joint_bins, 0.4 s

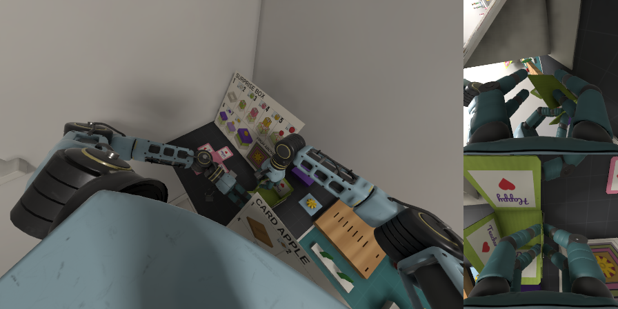R joints 60 9 -85 81 73 -83 8, 388 51 75, -19 10 -98, 47 88 0, 0, tips 19 -4 130, 19 7 130, -19 7 131, -19 -4 131. L joints 20 67 -69 117 -53 34 60, 278 73 97, -6 -90 -43, 38 38 -84, 39, tips 19 28 131, 19 -27 131, -19 -27 131, -19 28 131. Torso joints 780. Base. Camera 113 38 664, 46 28 -84, 52 -86 0

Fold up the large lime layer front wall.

128 128 128 128 128 128 128 0 128 127 129 128 128 128 128 127 127 128 128 128 130 118 131 125 123 114 126 89 128 128 128 128 128 128 128 128 128 128 128 128 128 128 128 128
